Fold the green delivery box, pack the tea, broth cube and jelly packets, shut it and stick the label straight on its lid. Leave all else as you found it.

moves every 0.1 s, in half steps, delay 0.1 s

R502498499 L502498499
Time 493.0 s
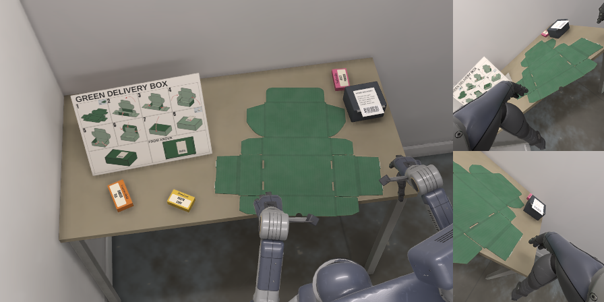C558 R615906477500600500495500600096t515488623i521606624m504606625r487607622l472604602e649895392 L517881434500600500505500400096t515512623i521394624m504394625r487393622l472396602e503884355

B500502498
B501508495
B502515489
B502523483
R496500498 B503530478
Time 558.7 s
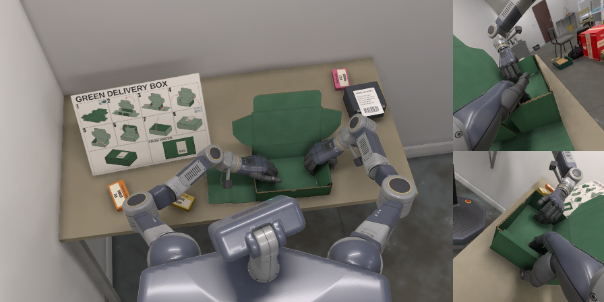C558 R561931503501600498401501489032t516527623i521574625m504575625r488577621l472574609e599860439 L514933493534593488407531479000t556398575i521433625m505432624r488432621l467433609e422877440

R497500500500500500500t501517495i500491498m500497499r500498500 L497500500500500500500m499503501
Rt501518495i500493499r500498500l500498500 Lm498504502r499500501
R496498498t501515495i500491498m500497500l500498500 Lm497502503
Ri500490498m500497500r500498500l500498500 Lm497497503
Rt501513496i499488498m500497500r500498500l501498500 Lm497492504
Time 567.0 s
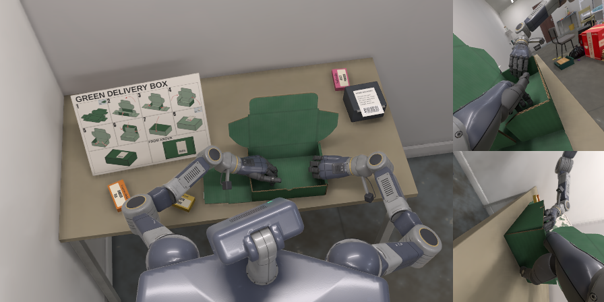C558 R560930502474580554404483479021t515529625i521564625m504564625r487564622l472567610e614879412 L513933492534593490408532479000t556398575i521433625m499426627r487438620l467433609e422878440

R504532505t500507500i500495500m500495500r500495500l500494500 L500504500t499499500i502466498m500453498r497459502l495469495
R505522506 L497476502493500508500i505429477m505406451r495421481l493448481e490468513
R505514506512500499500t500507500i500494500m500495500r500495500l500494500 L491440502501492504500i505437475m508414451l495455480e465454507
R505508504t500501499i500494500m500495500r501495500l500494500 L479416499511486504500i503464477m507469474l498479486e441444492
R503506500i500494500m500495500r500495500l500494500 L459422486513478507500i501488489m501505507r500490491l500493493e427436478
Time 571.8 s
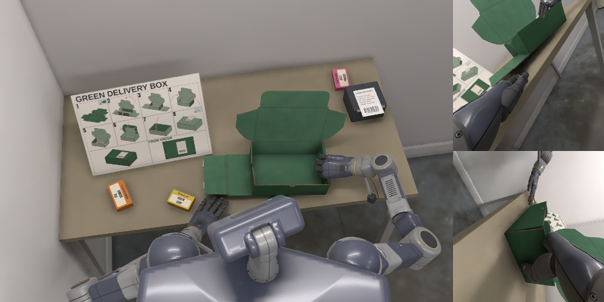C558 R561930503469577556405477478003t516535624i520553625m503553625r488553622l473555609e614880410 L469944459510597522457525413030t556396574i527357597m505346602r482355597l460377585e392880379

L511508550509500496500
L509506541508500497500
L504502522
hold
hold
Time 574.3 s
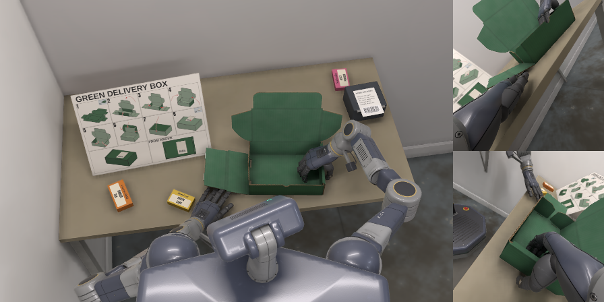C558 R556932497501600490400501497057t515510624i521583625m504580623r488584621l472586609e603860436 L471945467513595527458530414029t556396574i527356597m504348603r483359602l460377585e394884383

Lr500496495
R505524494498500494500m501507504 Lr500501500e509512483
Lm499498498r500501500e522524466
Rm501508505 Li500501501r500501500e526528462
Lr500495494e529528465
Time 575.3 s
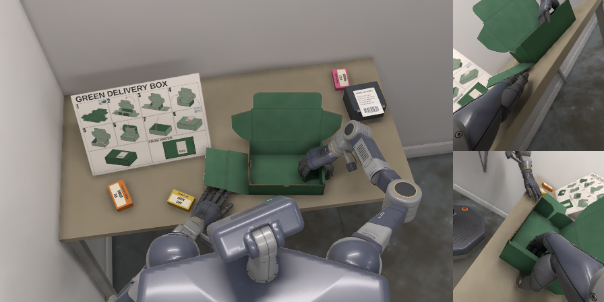C558 R556932497501600491400501497057t515510624i521583626m504581625r488584621l472586609e603860436 L470945468513596527457529415029t556396574i527357597m504347602r482358601l460377585e406895370

Rm500513504 L478458534482520509500r500497496
L489436526478522514500i499500500
Rm501513504 L504426515475524517500
L515428516473530521500i499498498m501501501
Rm501514504 L523434523474538522500i499497497
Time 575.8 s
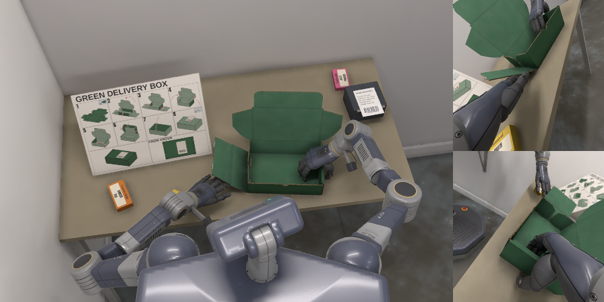C558 R556931497501600491400501498058t515510624i521583626m504582625r488584621l472586609e603860436 L467929473501600503434503425029t556396574i527359600m504346601r483359602l460377585e390872403

L524448532477542523500
L525458539483544521500i500496496
L525464546488548514500
L519472541492544509500
Rm500514504 L511484521497524502500i502497496
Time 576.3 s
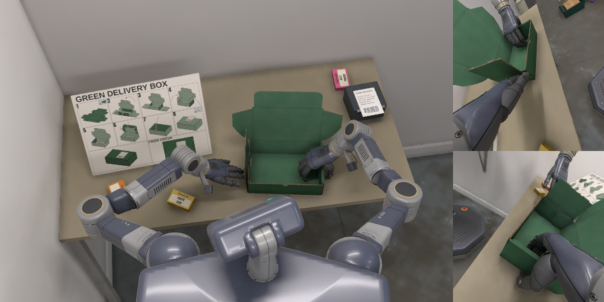C558 R556931497501600491400500498058t515510624i521583626m504582625r488584621l472586609e603860436 L472918483483598492412481456030t556396574i525357597m504347602r483359602l460377585e396857428

L504496505500506500500i502497495
Li503496495m500500501
L503500498i503496494m500499500
Lt501500500i502500499r500498498
Lt516514508i500506506m500504503
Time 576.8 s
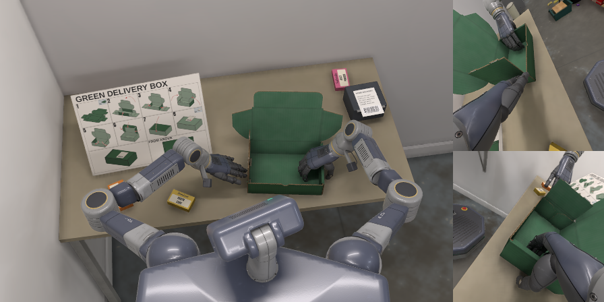C558 R557931497501600491400500498058t515510624i521583626m504582625r488584621l472586609e603860436 L473917484481598492410480462029t556396574i525358599m504347603r483358602l460377585e399856432

Rm500514504 Lt522541526i498518516m500513511r501504504l502502503
Lt505570541i496527519m500528517r503520514l505508508
Rm500514504 Lt465587541i496526515m501535515r504528518l508512512
Lt445575524m501525509r503522512l509512511
Rm501515503 Lt455546507m500515504r502517507l506508507
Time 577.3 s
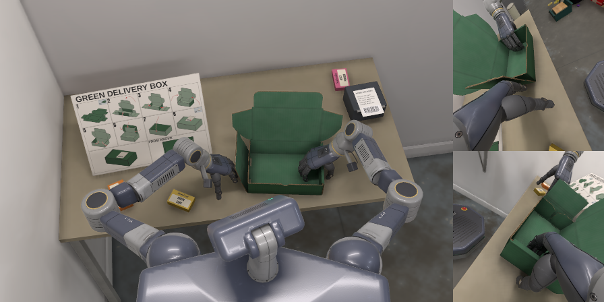C558 R557931497500600491400500498058t515510624i521583626m504583625r488584621l472586609e604860436 L473917484482598492410480462077t554479623i521392623m504383623r486381617l467386595e399856432

Lt477522497m500511501
Lt489509497m500509500l502504503
L502498503500502497500t494496501i500503501m500507500r500505500l501504503
L516478518504508482500t496485502i500511501m500510500r500512500l501509505
L532458536508516464500t498486501i500511500m500512500r500512500
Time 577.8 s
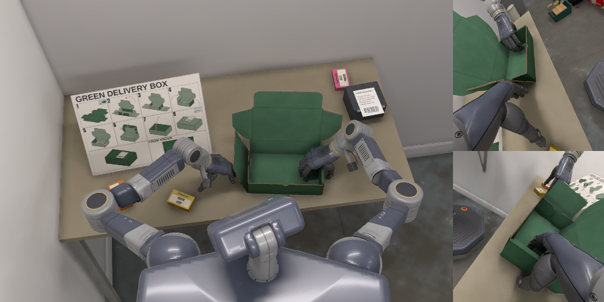C558 R557931497500600491400500498058t515510624i521583626m504583625r488584621l472586609e604860436 L474916485484598493409483463094t516508624i521398626m504400626r488396622l472397603e399856431

L540448542510520457500i500509499m500511500r500512500l501509504
L543448543510522454500i501502500m500505500r500505500l501504502
Rm500515503 L544460537507522457500i501504500m500502500r500505500l500503501e531538514
L546474530505522461500t500501499i501500500l500504501
L548492524502522470500t501495501i500508500m500503500
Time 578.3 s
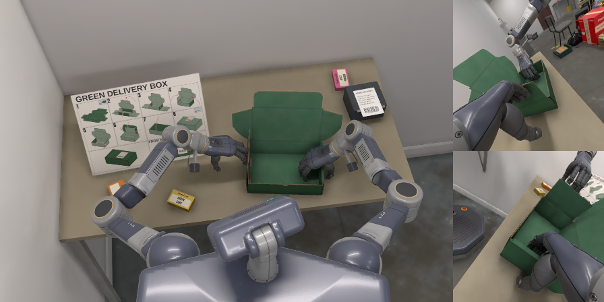C558 R557931497501600491400500498058t515510624i521583626m504583625r488584621l472586609e604860436 L487904496524597499404524482069t515496625i521411626m504413625r488410622l473409608e404867432

L551510517500518477500t501479499i499515499m500507499
L552526515499516483500t502467496i499519498m500510498
L548536516499514488500t500505499i500494500m500496500
L541542517498510497500m500492501
L531544517499508506500e542492531
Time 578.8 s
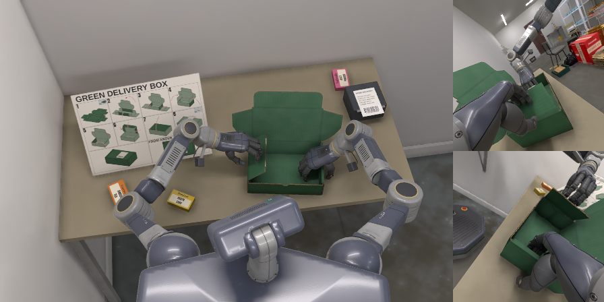C558 R557931497501600491400500498058t515510624i521583626m504583625r488584621l472586609e604860436 L501910501541591493409541498054t516486625i521418626m504416625r488412622l473414610e421875441

L521542514501508514500i500493500m500495501
L513538513501504522500i500498500
L509534511503502523500
L507532510504502522500i500501500m500499500
L505520506504500515500
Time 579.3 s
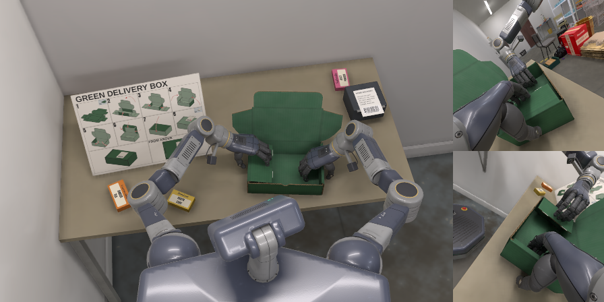C558 R557931497500600491400500498059t515510624i521583626m504584625r488584621l472586609e604860436 L505920504524597493403524503067t515494624i521412626m504411625r488412622l473414610e428870447

hold
L498502501m500501500
hold
Lt500499500m499500500r500501500
L501506502499500506500t500491500i500508500r500509500l499505499
L501514504501500512500t500488500i500511500r500512500l499507499
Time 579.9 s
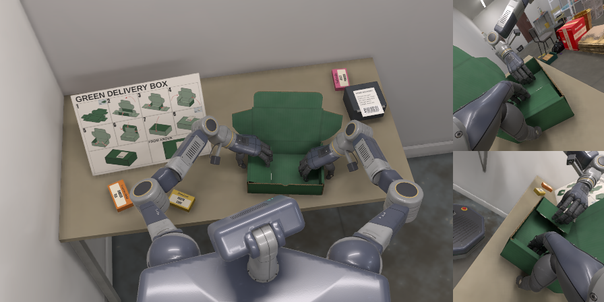C558 R557931497500600491400500498059t515510624i521583626m504584625r488584621l472586609e604860436 L505921504521598494402522503066t515493624i521413626m504410625r488413622l473414610e429870448

L499518506501502514500t500489500i500498500r500512500l500507499
L498520507502500516500t500501500i500499500m501501500r499500500l500497499
L499522508502502516500t500496500i500502500m501502500r500498500
Rm501514503 L499526506504504515500t500496499m500503500l500497500
L498530504504504515500t500495499i500505499m500503500r500501500l500501500
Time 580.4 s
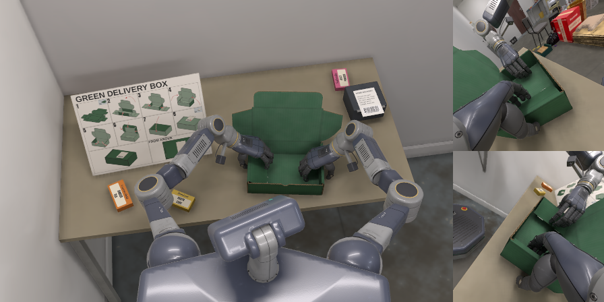C558 R557931497501600491400500498059t515510624i521583626m504584625r488584621l472586609e604860436 L505925506509599495401509504056t516485625i521416626m504411625r487419622l473417609e433867450

L498532501503506513500t500495499i499505499m500504500l500503500
L500524500502506509500t500495500i499505500m500504500l500503500
L500512500501502504500i500504500r500501500l500503500
Lt500494500i500505500m500503500
Lt500493499i500506500m500503500r500501500l500502500
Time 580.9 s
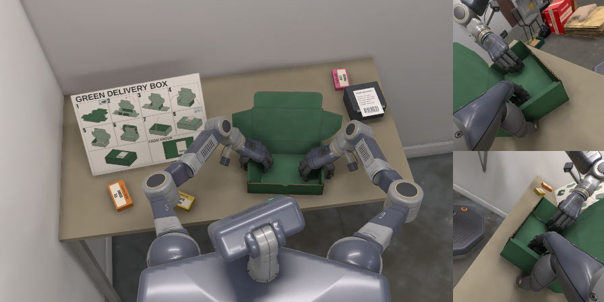C558 R557931497500600491400500498059t515510624i521583626m504584625r488584621l472586609e604860436 L504931507499600498400499508046t516480624i521422625m504417625r488420622l473421609e437867451

Lt500491498i500506499m500503499r500502500l500502500
Lt500489498i500507499m500503499l500503500
Lt500488498i500507499m500503500r500502500
Rm500514503 Lt500488498i500507499m500503500r500502500
L499498498t500487497i500508499r500502499l500501500
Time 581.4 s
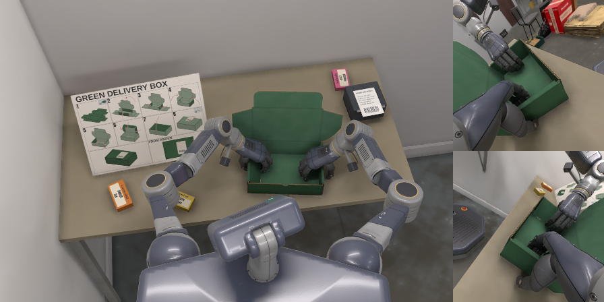C558 R557931497501600491400500498059t515510624i521583626m504584625r488584621l472586609e604860436 L504932507499600498400499508040t516478624i521424625m504421625r488422622l472424609e437867451

L499498498t500485497i500509499m500503500r500503499l500502500
L499500498t501484497i500508499m500503500
L500498500t501484496i500508499m500503500l500502500
L502498499t501483495i499508498m500504499r500501500l500503500e498492501
Rm500514503 L502498499t501482495i499509498m500504499r500502500l500503500
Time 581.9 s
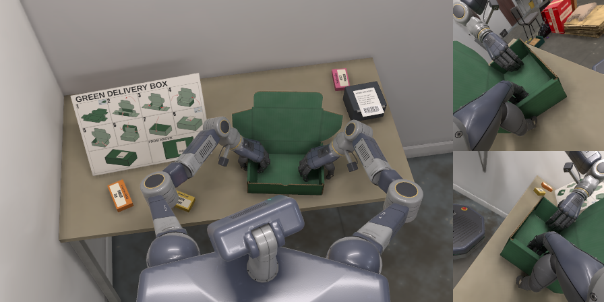C558 R557931497501600491400500498059t515510624i521583626m504584625r488584621l472586609e604860436 L502932507499600498400499508029t515472623i521430625m504426625r488426621l472427609e436867451

L500496497t501481495i499510498
L499496498t502481494i500511498m500502500r500502500l500502500
Lt502480494i500513497m500503500r500502500l500502500
L500496500500500497500t502479493i500515496m500504499l500502500
L499496498t502478492i500516496m500505499r500502500
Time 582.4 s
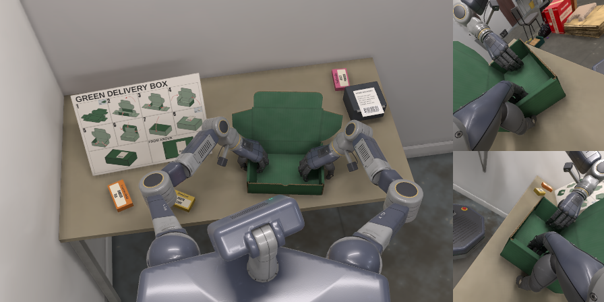C558 R557931497501600491400500498059t515510624i521583626m504584625r488584621l472586609e604860436 L502932507499600498400499508025t515470623i521430625m504429624r488428621l472430609e435866451

L497494500t503477492i499517496m500505499r500502500l500502500
Rm500513504 L497494500499500498500t503476491i499517495m500506498r500502500
Lt503475490i499518495r500502500
Lt503474490i500518495m500506499r500502500l500502500
Lt503474490i500518495m500505499r500502500
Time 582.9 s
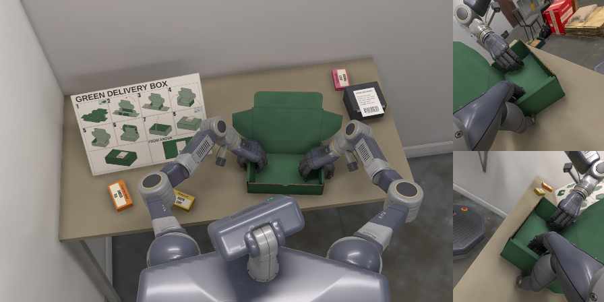C558 R557931497500600491400500498058t515510624i521583626m504583625r488584621l472586609e604860436 L501931507500600497400501508019t515466623i521433625m504432623r488431621l472433609e434867451

Lt504474489m500505499r500503500
Rm500515503 Lt504472488i499518494m500505499l501502500
L504494499500502497500t504472487i499517494m500505499r500503500l501503500
L504492499501500492500t504472487i499516494r500503500
Lt504473487i499514495m500503500l500503500
